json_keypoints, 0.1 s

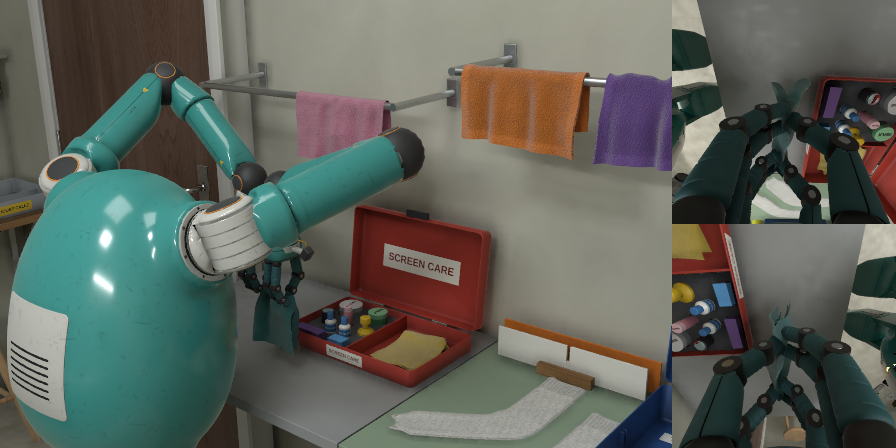R 316 -42 163, 0 4 -100, -100 0 0, 0, tips 0 -8 145, 12 5 146, -12 3 147. L 323 36 166, 0 -5 -100, 100 -1 1, 0, tips 0 11 145, 12 -3 146, -12 -3 147. Base. Camera -820 -1234 846, 70 64 -31, 67 -74 -4
{"right": {"points": [315.5, -46.5, 283.1, 325.8, -41.8, 163.2, 305.8, -41.7, 163.1], "thumb": [0.0, -8.5, 145.5], "index": [11.5, 5.1, 146.1], "middle": [-11.5, 3.2, 147.5]}, "left": {"points": [322.4, 41.5, 285.7, 333.0, 35.5, 165.9, 313.0, 35.8, 165.8], "thumb": [0.0, 10.8, 144.5], "index": [11.5, -3.1, 145.9], "middle": [-11.5, -3.1, 146.6]}, "base": [0.0, 0.0, 0.000]}

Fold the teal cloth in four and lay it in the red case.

{"right": {"points": [315.8, -47.3, 282.8, 325.9, -42.6, 162.9, 305.9, -42.5, 162.9], "thumb": [0.0, 14.2, 133.0], "index": [11.5, -10.9, 137.9], "middle": [-11.5, -16.3, 137.4]}, "left": {"points": [322.8, 41.3, 285.7, 333.4, 35.5, 165.9, 313.2, 35.7, 165.8], "thumb": [0.0, -10.0, 133.5], "index": [11.5, 11.4, 138.1], "middle": [-11.5, 14.2, 137.3]}, "base": [0.2, -34.1, 0.000]}
